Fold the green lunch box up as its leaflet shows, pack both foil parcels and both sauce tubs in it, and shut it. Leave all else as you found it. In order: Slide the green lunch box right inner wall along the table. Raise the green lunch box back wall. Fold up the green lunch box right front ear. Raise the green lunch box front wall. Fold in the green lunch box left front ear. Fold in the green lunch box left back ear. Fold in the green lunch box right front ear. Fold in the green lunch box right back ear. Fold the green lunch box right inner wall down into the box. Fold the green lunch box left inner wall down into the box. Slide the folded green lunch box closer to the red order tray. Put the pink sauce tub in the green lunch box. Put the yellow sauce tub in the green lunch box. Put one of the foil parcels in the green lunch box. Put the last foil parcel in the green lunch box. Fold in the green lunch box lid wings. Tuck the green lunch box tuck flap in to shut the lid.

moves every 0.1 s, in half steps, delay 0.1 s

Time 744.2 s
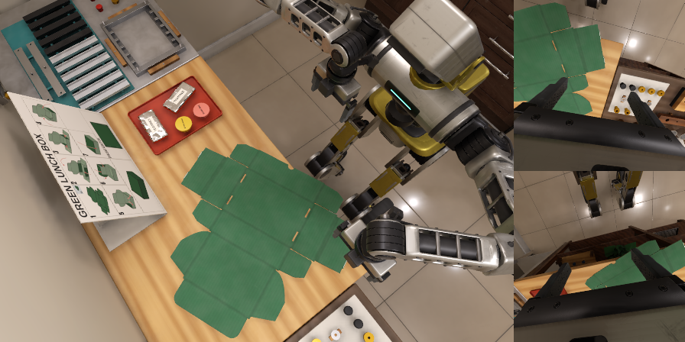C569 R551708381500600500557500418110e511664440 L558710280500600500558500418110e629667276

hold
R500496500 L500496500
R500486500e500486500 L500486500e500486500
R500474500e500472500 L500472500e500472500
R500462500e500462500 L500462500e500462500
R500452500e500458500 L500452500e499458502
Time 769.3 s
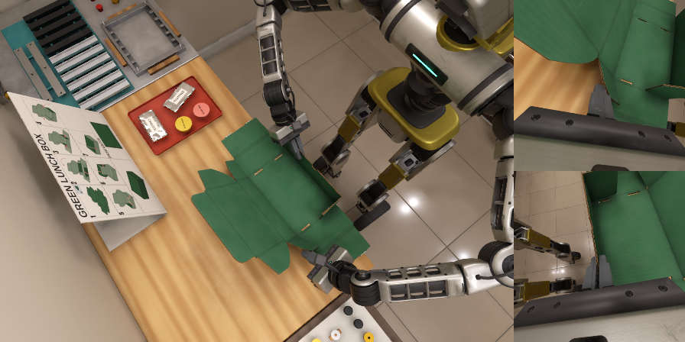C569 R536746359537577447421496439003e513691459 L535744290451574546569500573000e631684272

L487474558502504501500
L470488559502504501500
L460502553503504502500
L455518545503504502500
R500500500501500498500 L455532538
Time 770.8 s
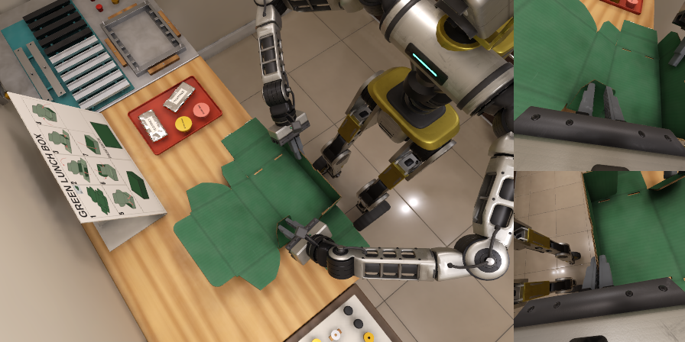C569 R535746359537577447421496439003e513691459 L522739306445560558573500568018e622690276

L508448498525502520500
L509464501527504521522
L511480502526504523500
L512492503524502522523
L513498506525502520500
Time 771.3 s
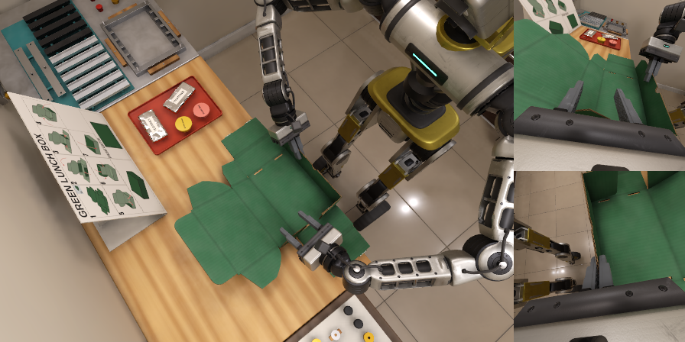C569 R535746359537577447421496439003e513691459 L525730306437532570574500567080e629698278

L515500507523502519500
L510502504516500512500
hold
hold
hold
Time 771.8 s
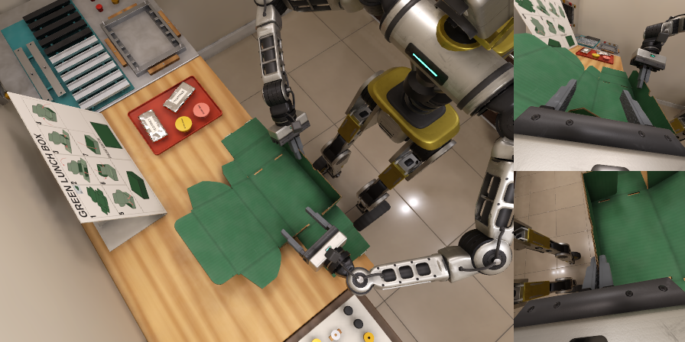C569 R535746359537577447421496439003e513691459 L527730307435517574575500566080e631704281

L502524501506504506500
L506544502513508513500
L522538514
L537520528503502502500e536510499
L549516535e553502491
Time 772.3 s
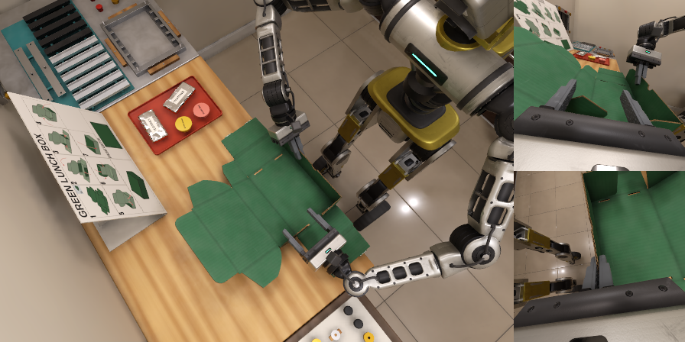C569 R535746359537577447421496439003e513691459 L531736309436508577577502564081e632709285

L554522539
L555530540
L551534535501500491492
L532536520
L511530505503500492480
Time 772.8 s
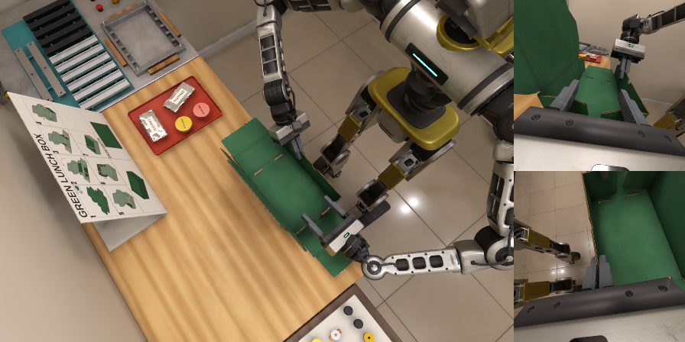C569 R536746359537577447421496439003e513691459 L542737318436508576577503564071e645709284

L506532502
L499526494
L499524494
L499524494497498498500
hold
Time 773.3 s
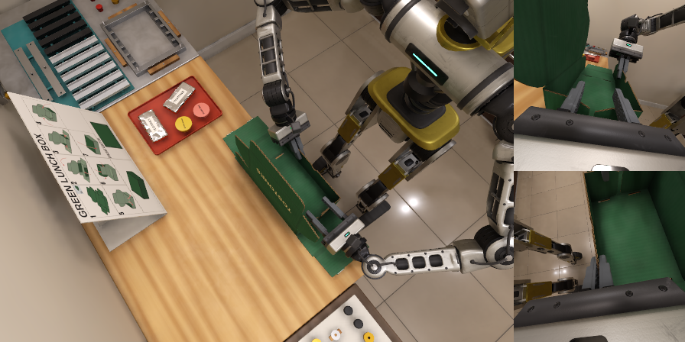C569 R536746359538577448420498440003e513691458 L543739319437507577578500563052e644710285

hold
R498500499498496503521
hold
hold
hold
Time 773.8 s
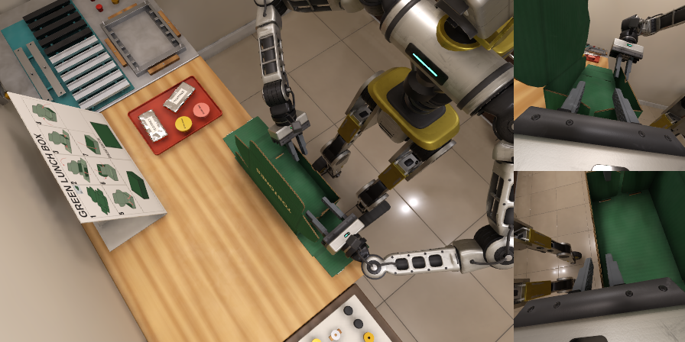C569 R536746359537577448421497439024e513691458 L542739319437507577577500563051e644710285

R490480508500500500500
R477446528501502498500
R464436550504502500476
R455454571508502503500
R458482585511502502500
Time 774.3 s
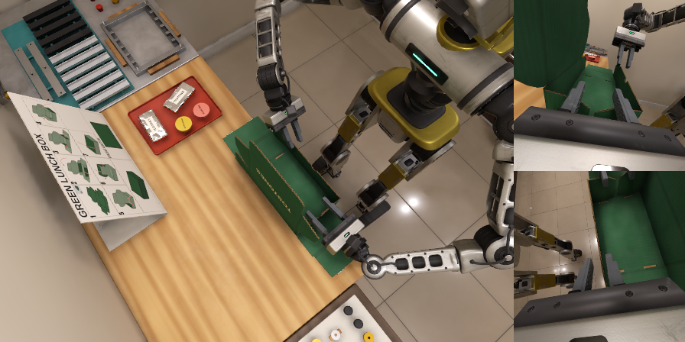C569 R529735370536579450420498440000e515682469 L542739319437507577577500563051e644710285

R468504593509502501500
R480536573
R494572532e510502511
R486572496502500501500
R462536474503500502500
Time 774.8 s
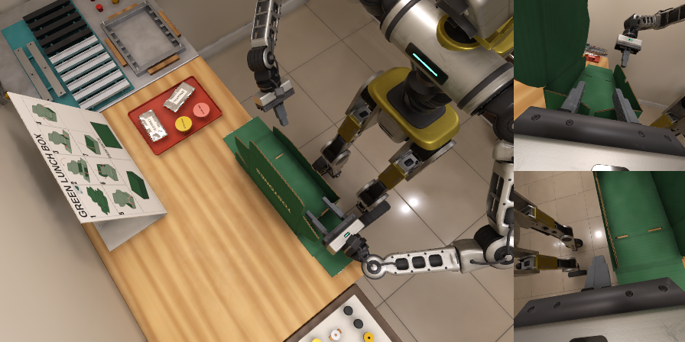C569 R523746384534581452420499441000e519679477 L542739319437507577577500563051e644710285

R450510464505500503500
R453500454505500503500
R464500444505500503500
R478500437505500503500
R498500435507502504500
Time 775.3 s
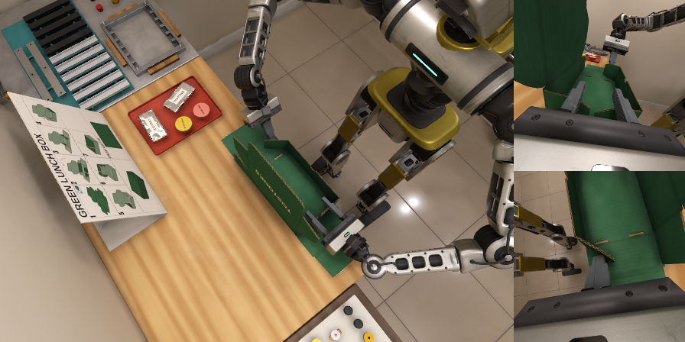C569 R514747371533584456420500440000e513685463 L542739319436507577577500564051e644710285

R518500438506502506500
R534500446504500505500
R548502454503500502500
R554502467505500503500
R558502482505500503500
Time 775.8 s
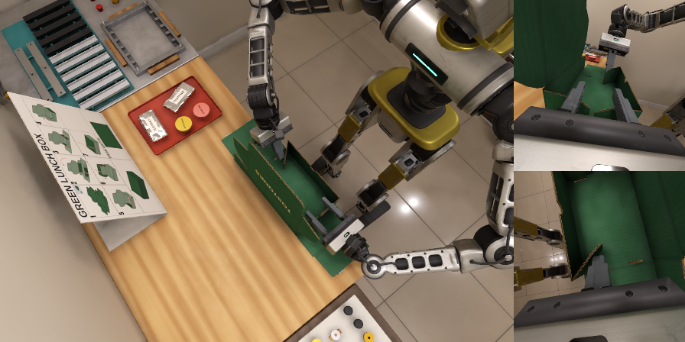C569 R524747358529587460420499440000e510688451 L542739319436507577577500564051e644710285

R549502493503500502500
hold
R506502499
R500502500
hold
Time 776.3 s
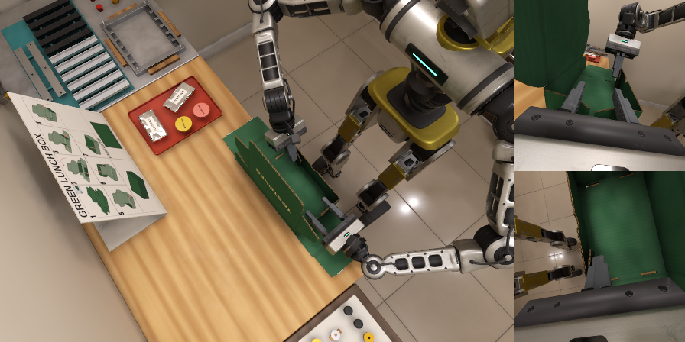C569 R530747357528588461420499440000e510689449 L542739319437507577577500563051e644710285

R483488501499504497500
R454462502494510494500
R436444507488514493500
R436440516484514492500
R433458524484514492500
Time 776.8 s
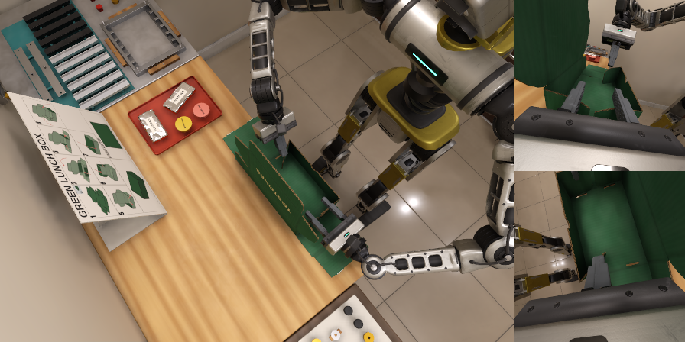C569 R519736359528583452415499448000e510685457 L542739319437507577577500563051e644710285

R424488535488512493500
R417510538492508495500
R416518537493508496500
R415522527490508496500
R412528513490510496500e497510486
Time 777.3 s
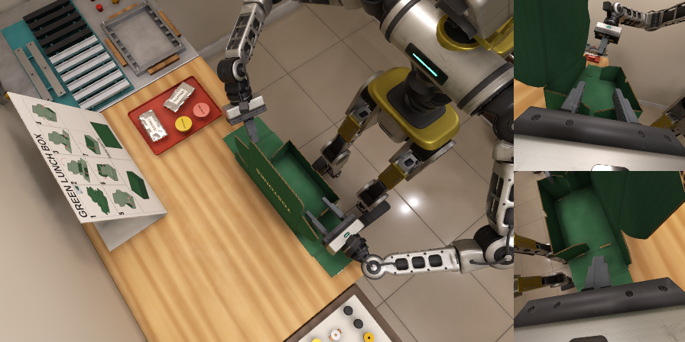C569 R496737368528576442410499456000e513684464 L542739319437507577577500563051e644710285

R414536493490512496500
R420544473490512496500
R449542454493510496500
R494532435497506498500
R532516449499506502500
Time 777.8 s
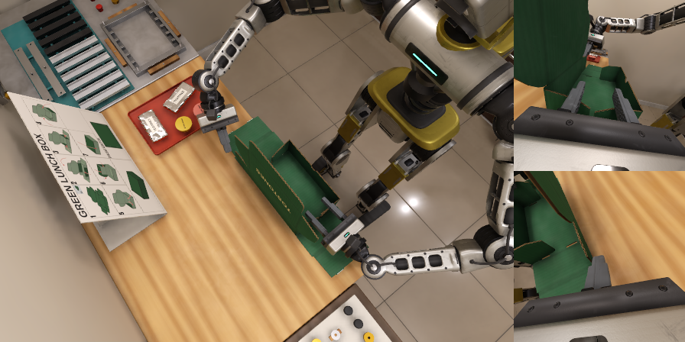C569 R482746359525570434407500464000e511691451 L542739319437507577577500564051e644710285

R551504494502510501500
R557498522502516501500
R561498519500526500500
R561498505500532500500
R557498491501534498500
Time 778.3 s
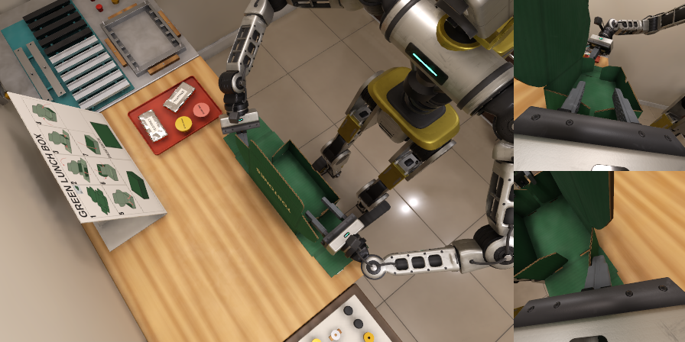C569 R497746361510571430401499484000e514687464 L542739319437507577577500563051e644710285

R553498476499534497500e506504509
R545500462499534497500e506528490
R535502451501536498500e506546471
R522502446500538500500
R508502442500534500500
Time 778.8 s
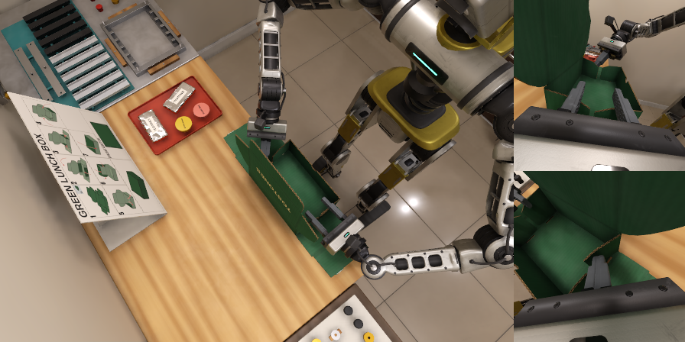C569 R509746351488571431401499517000e516696460 L542739319437507577577500563051e644710285

R493504436500526500500
R483504444500518500500
R489504469
hold
hold
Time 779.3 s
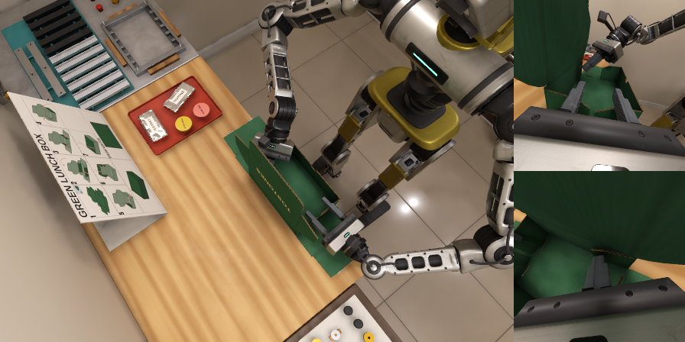C569 R508746341478571433405500530000e517703449 L542739319437507577577500563051e644710285

hold
hold
R497502498
R495504497
hold
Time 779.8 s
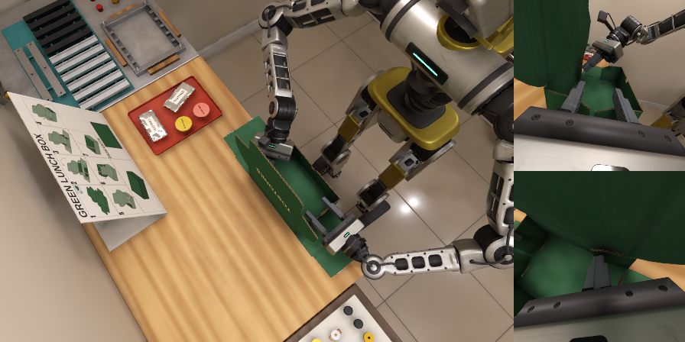C569 R508746340478571433405500530000e517703449 L542739319437507577577500563051e644710285

hold
R507480530498500496500
R517456560495498492500
R515442559490502482500
R503444547487508473500
